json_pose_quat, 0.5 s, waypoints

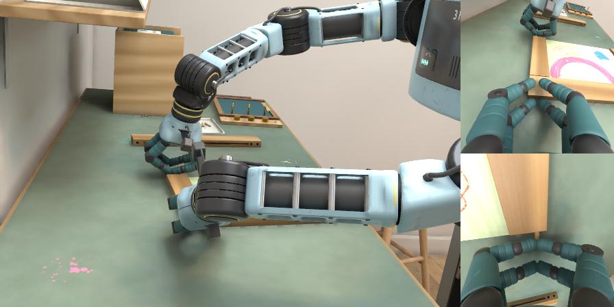R 594 -132 6, 19 -17 -97, 98 11 17, 0, tips 19 -6 109, 19 7 109, -19 6 109, -19 -6 109. L 554 112 29, 5 -84 -54, -98 -15 14, 4, tips 19 10 131, 19 -10 131, -19 -10 131, -19 10 131. Base. Camera 641 898 396, -16 -94 -31, -99 13 10
{"right": {"position": [0.594, -0.132, 0.006], "rotation": [0.128, 0.665, 0.735, 0.001], "gripper": 0.000, "thumb": [0.019, -0.006, 0.109], "index": [0.019, 0.007, 0.109], "middle": [-0.019, 0.006, 0.109], "ring": [-0.019, -0.006, 0.109]}, "left": {"position": [0.554, 0.112, 0.029], "rotation": [0.358, 0.688, -0.544, 0.321], "gripper": 0.004, "thumb": [0.019, 0.010, 0.131], "index": [0.019, -0.010, 0.131], "middle": [-0.019, -0.010, 0.131], "ring": [-0.019, 0.010, 0.131]}, "base": [0.000, 0.000, 0.000]}

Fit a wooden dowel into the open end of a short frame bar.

{"right": {"position": [0.593, -0.129, 0.006], "rotation": [0.128, 0.667, 0.734, 0.001], "gripper": 0.002, "thumb": [0.019, -0.010, 0.109], "index": [0.019, 0.010, 0.109], "middle": [-0.019, 0.008, 0.108], "ring": [-0.019, -0.009, 0.108]}, "left": {"position": [0.554, 0.111, 0.027], "rotation": [0.358, 0.688, -0.544, 0.320], "middle": [-0.019, -0.016, 0.133]}}
